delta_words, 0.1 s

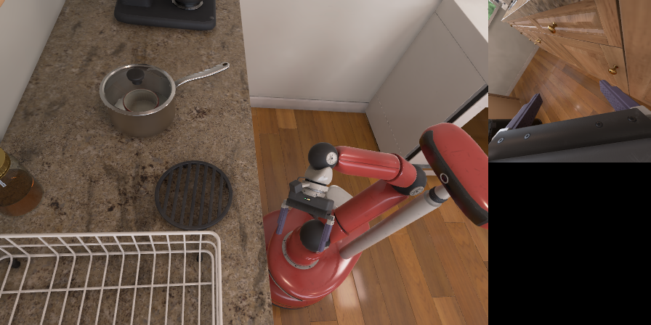R 257 734 249, -19 57 -80, -76 43 48, 110. Camera 1556, 12 83 54, 99 -15 0

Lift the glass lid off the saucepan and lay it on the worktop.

R right 0
